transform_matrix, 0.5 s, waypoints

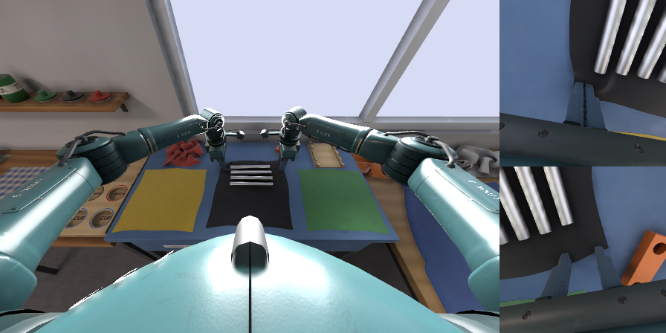R 560 -127 821, 1 5 -100, 100 0 1, 34. L 563 110 814, 1 -5 -100, -100 1 -1, 1. Base. Head 0 49. Camera 107 0 1319, 66 0 -75, 0 -100 0
right matrix: 0.001 1.000 0.006 0.560 0.999 -0.002 0.050 -0.127 0.050 0.006 -0.999 0.821; gripper: 0.034
left matrix: -0.013 -1.000 0.005 0.563 -0.999 0.013 -0.048 0.110 0.048 -0.006 -0.999 0.814; gripper: 0.001
base: 0.000 0.000 0.000
head: 0.002 0.851

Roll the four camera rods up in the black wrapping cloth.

right matrix: 0.001 1.000 0.006 0.567 0.999 -0.001 0.049 -0.127 0.049 0.006 -0.999 0.820; gripper: 0.052
left matrix: -0.012 -1.000 0.002 0.563 -0.999 0.012 -0.045 0.112 0.045 -0.002 -0.999 0.810; gripper: 0.002
